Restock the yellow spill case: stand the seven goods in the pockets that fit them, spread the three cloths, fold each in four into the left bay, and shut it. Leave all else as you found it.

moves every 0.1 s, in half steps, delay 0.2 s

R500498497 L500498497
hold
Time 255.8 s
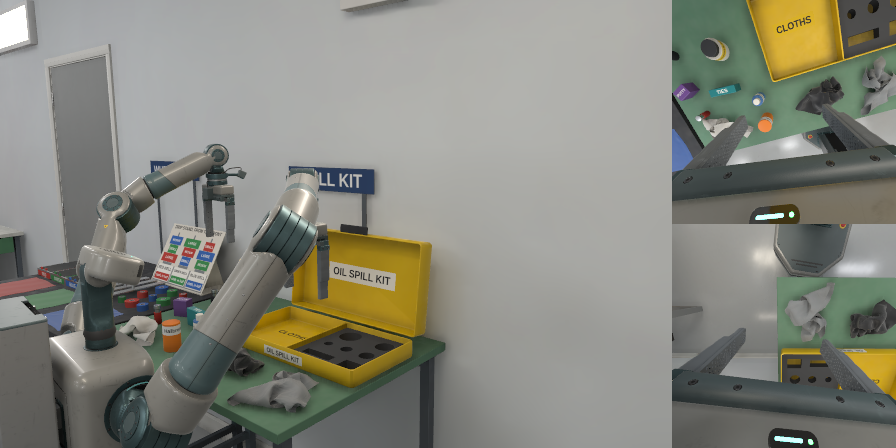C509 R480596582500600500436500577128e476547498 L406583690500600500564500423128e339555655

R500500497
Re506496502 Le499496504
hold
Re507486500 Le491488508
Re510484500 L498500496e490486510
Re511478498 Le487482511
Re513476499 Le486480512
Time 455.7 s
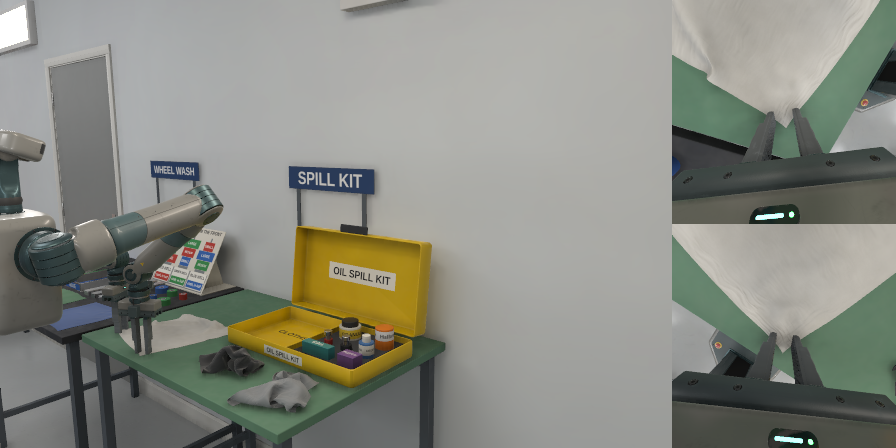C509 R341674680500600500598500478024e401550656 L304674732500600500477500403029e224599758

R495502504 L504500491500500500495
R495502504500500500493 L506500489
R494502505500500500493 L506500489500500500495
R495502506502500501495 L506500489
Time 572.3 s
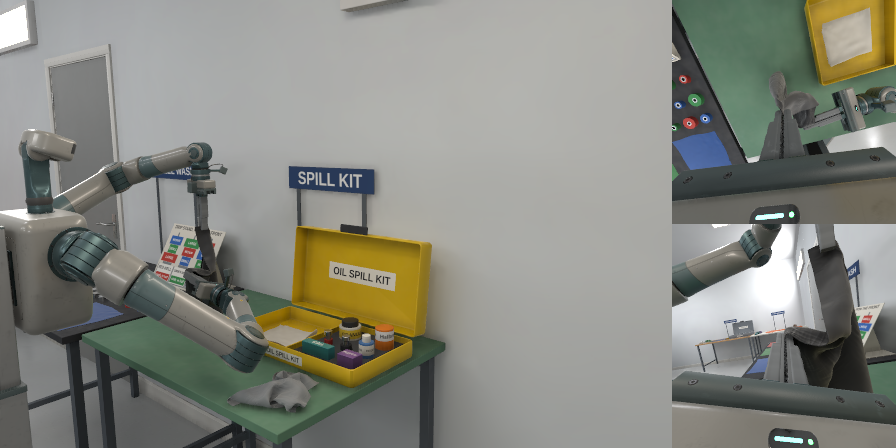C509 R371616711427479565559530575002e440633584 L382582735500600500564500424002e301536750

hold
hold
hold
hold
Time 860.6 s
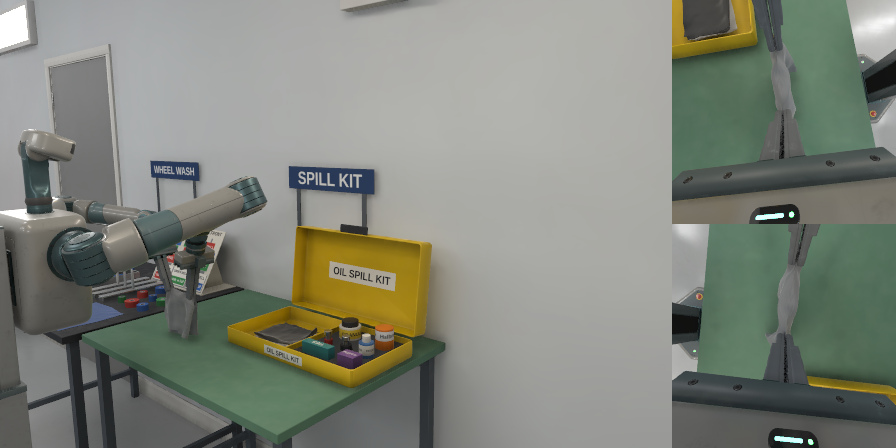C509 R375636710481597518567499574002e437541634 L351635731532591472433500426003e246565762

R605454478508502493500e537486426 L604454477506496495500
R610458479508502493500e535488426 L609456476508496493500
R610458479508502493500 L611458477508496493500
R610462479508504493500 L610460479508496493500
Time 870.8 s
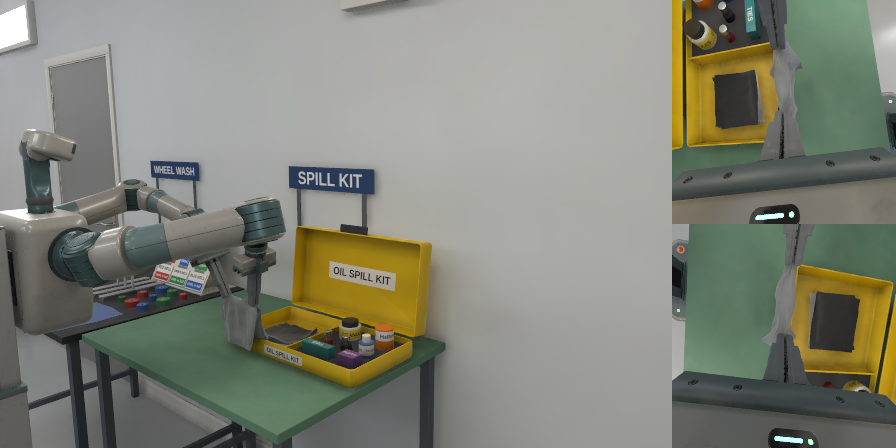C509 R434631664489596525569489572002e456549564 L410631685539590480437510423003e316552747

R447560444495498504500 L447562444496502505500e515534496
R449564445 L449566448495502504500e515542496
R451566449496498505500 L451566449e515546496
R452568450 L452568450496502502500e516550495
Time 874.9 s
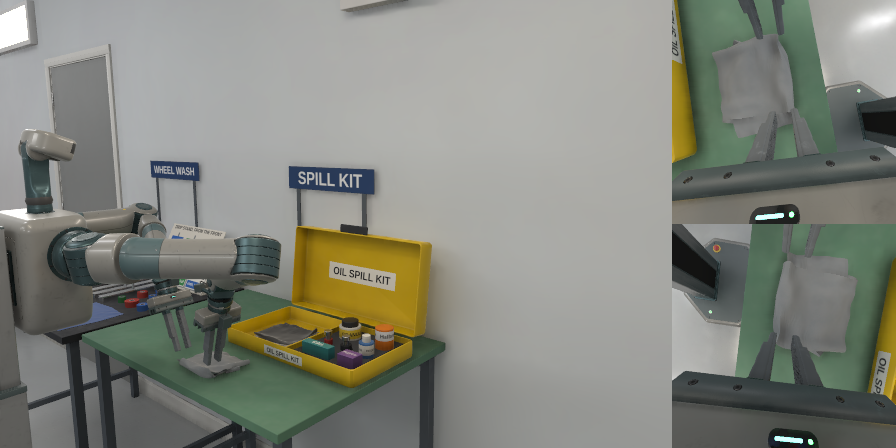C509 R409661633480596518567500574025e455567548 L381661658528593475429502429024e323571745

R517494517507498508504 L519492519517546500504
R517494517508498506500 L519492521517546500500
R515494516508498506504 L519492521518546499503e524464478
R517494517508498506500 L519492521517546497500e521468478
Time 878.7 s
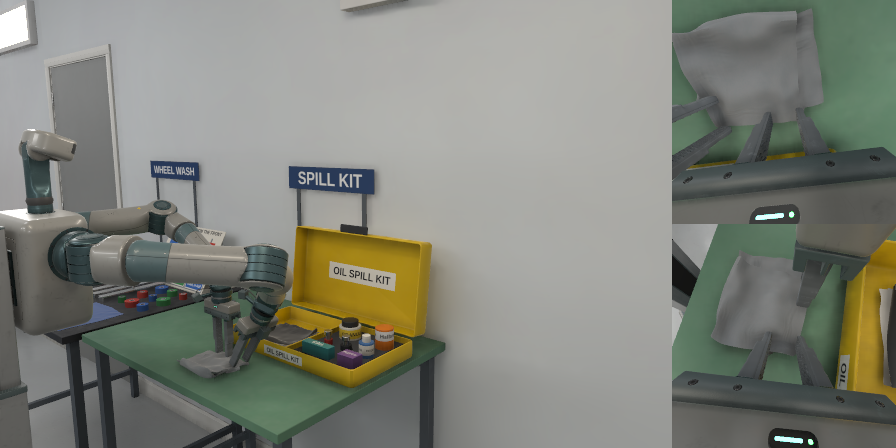C509 R424671653457586527561506579041e458575559 L409673673500600500425500567038e349568721

hold
R500500500500500500503
hold
hold
hold
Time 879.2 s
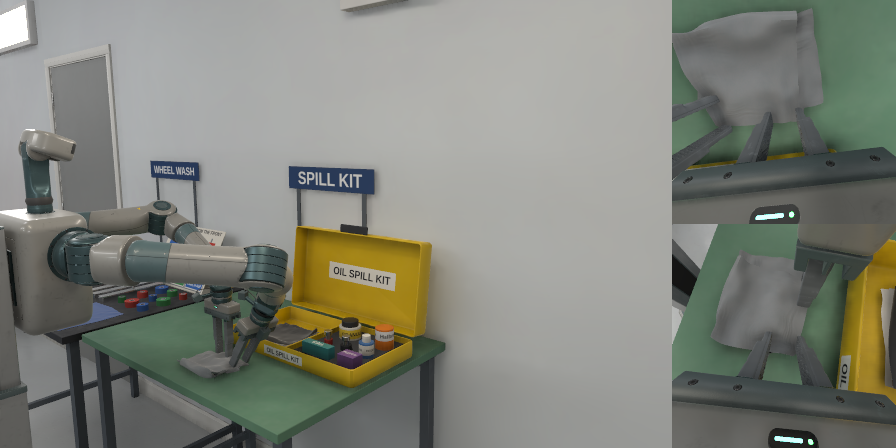C509 R424672653457586527561506579043e458575559 L409673673500600500425500567039e349568721

R498500499500500500490 L497504500500500500497
R497500500498500499490
R498500499498500499490
R497500500500500497503
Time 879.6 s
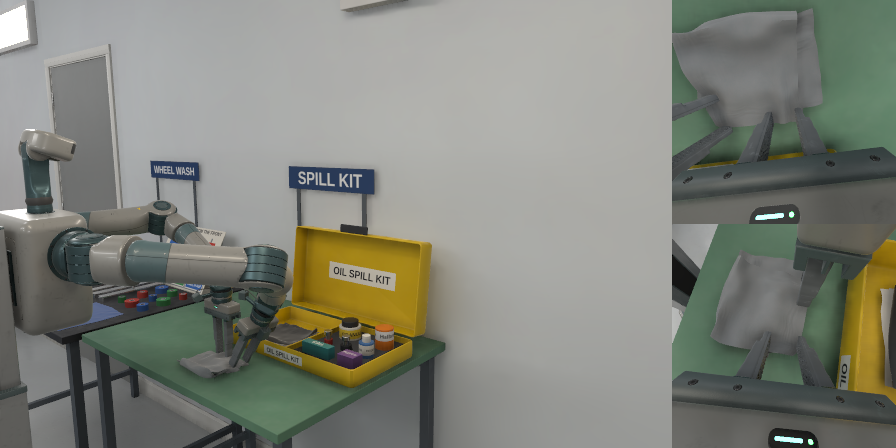C509 R424672653457586527561506579044e458575559 L409673673500600500426500567037e349568721

hold
hold
R498500499500500500500
hold
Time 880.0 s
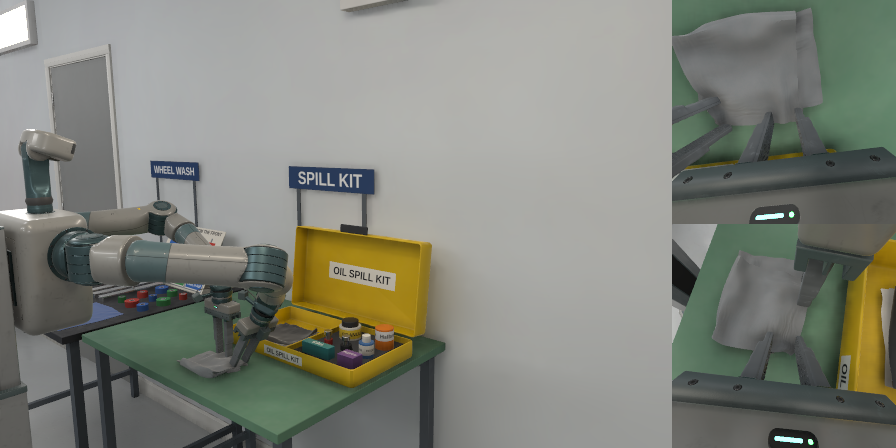C509 R424672653457586527561506579037e458575559 L409673673500600500426500567037e349569721

R498500499500500500492 L497504500500500500493
hold
hold
hold
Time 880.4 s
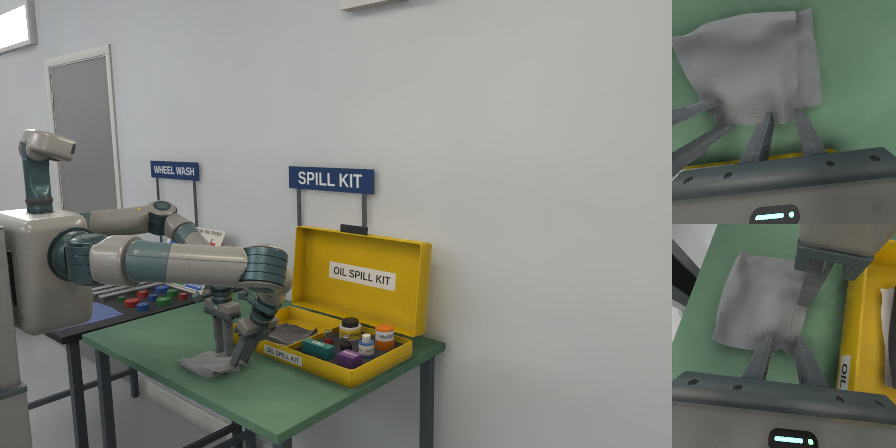C509 R424672653457586527561506579029e458575559 L409673673500600500426500567030e349569721

R498500499500500500495 L494504501501500498494
hold
hold
hold
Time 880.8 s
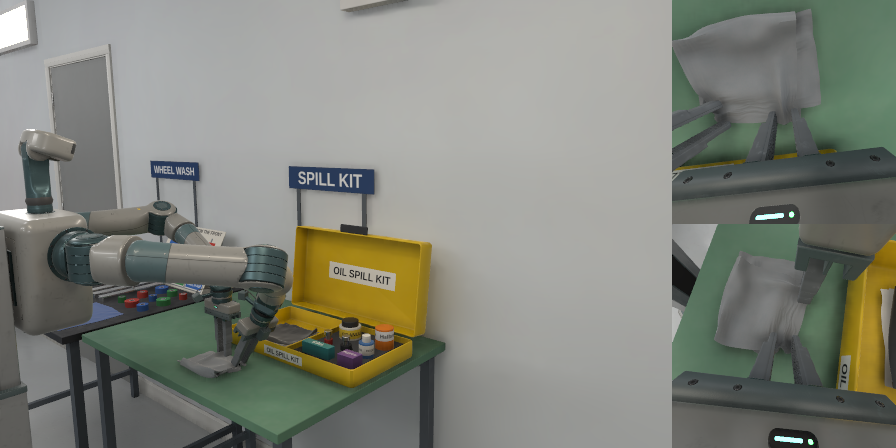C509 R424672653457586527561506579025e458575559 L409673673500600500426500567024e348569721

hold
R498500499498500499493 L497504500502500501493
hold
hold
hold
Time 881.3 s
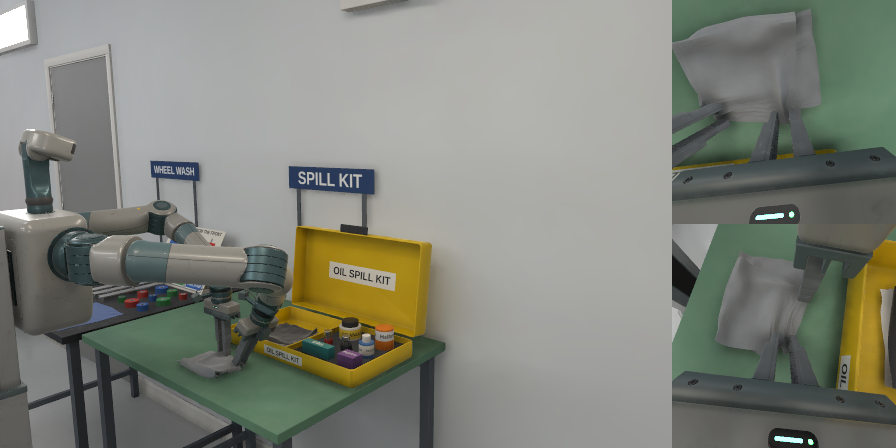C509 R424672653457586527561506579018e458575559 L409673673501600500426500567018e348568721

R498500499500500500494 L494504501500500500494
hold
hold
hold
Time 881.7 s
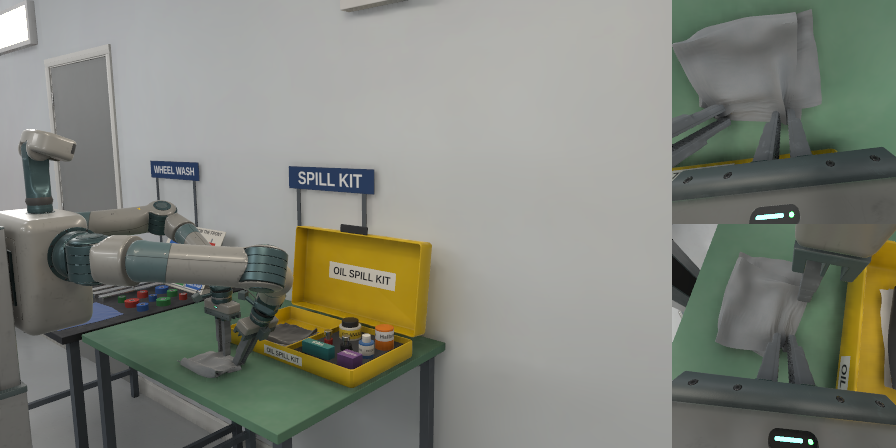C509 R423672653457586527561506579013e458575559 L409673673500600500426500567013e349568721

hold
R500502497498500499494 L495504504502500501494
R500502497498500499494 L495504504502500501494
hold
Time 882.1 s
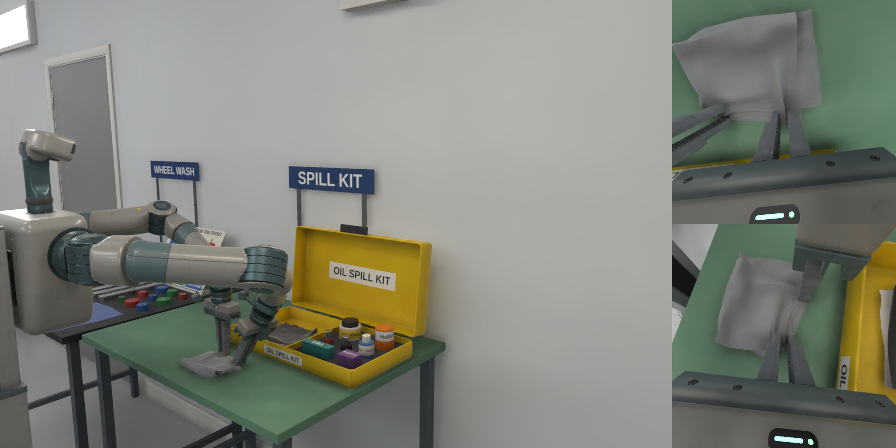C509 R423672653456586527561506579005e458575559 L409673673501600500426501567005e348568721

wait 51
R500496497498502496500 L493496502500500500500
R498488496 L493486500498500499500
R496476495498502493500 L491470496495498494500e485478517
R495462494498502493500 L487454491494498491495
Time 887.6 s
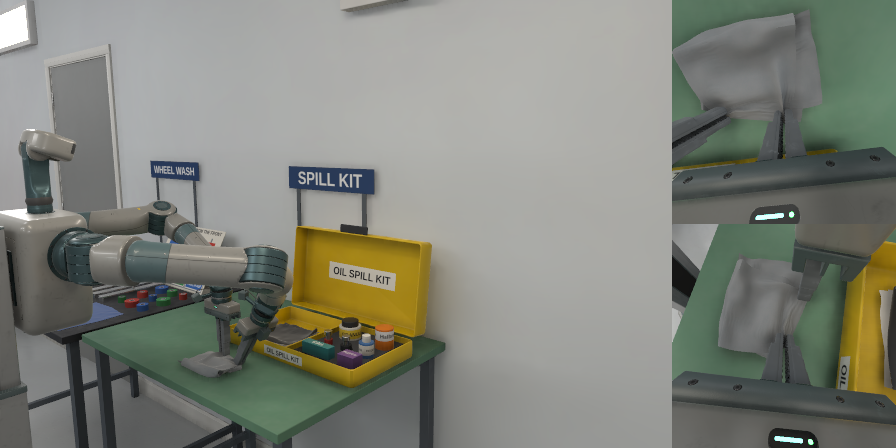C509 R423672653456586527561506579005e458575559 L409673672501600499426501567005e348569721

R492450491497500490500e498468493 L481436486491496488500
R487440488497498490500e498460489 L474426478489494487500
R485432484496498489500 L469416472486492485500
R481428481497498488500 L467410468487490483500
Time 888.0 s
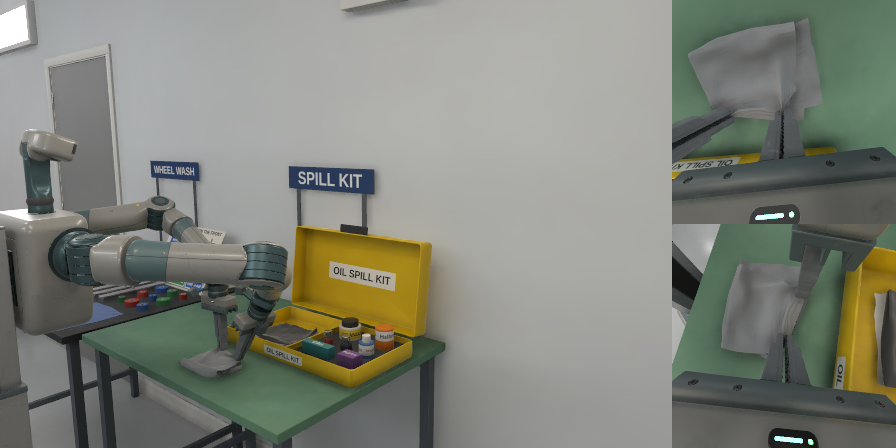C509 R423667653459587527562504578005e457572557 L408667671505600496425507566002e345564724

R481430481497498488500 L467412468487490483500
R483436483498498489500 L469420472488492486500
R487450488498498493500 L474438478490494490500
R490466490496498495500 L481456486493494492500
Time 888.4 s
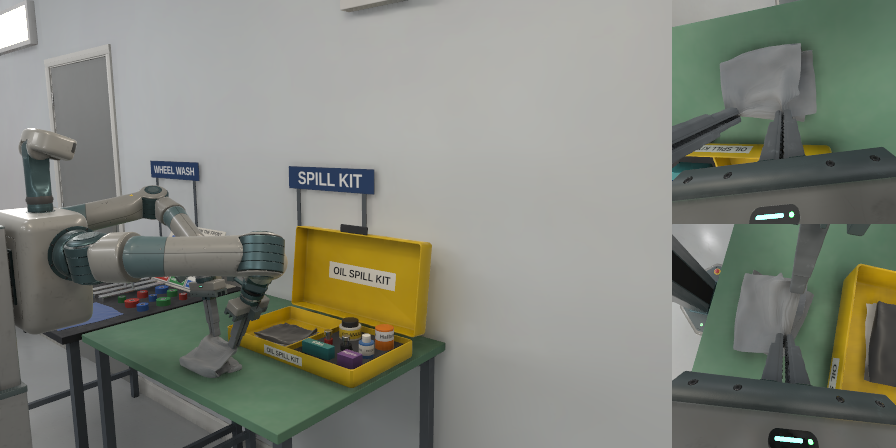C509 R420656650465590526561502579005e457566554 L403654666515598489424518562002e339555730

hold
L492486497498498499500
hold
L494496501
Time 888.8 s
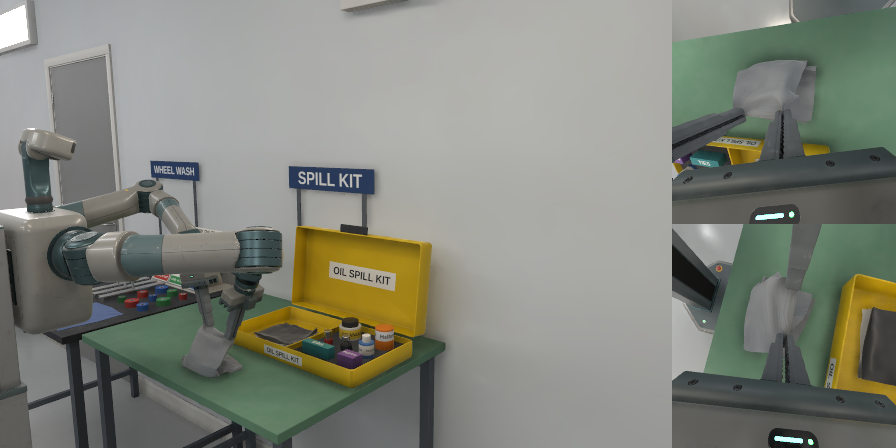C509 R418650649467591524560500580005e456563553 L400646663521597485423525558002e334551733

hold
hold
R498488499501498498500 L494490501500496500500e501492496
R500478500501494498500 L493480500500494500500e499484494
R499458502501486498500e498480509 L489460494500486500500e496466492
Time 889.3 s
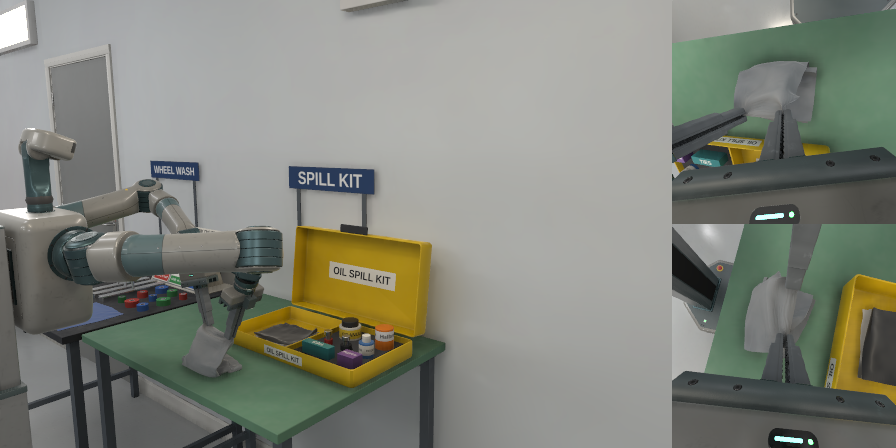C509 R418649649467591524560501580005e456563553 L400645663520597485423525558002e334551734

R498440503498480499500 L487440491500480500500
R497416508498472499500 L485414487500470500500
R496398509498464499500 L482396484500464500500
R497384510498460499500 L481384481500460500500e484408471
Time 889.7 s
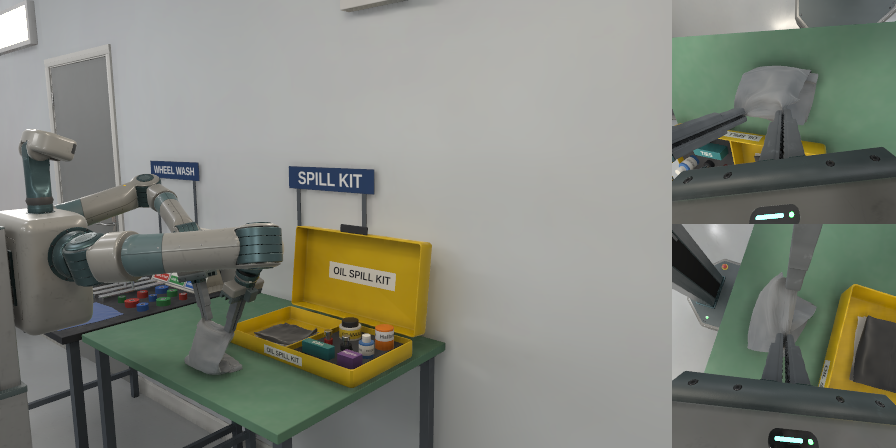C509 R418643649465591522554500584005e456560553 L399639662522597486418526552002e334546733

R496380509498456499500 L481380479500458500500
R494386511500456500500e497450548 L484388478500456500500
R493398512500454500500e498452550 L485398479499454502500
R493414517500454500500 L489414482499454502500
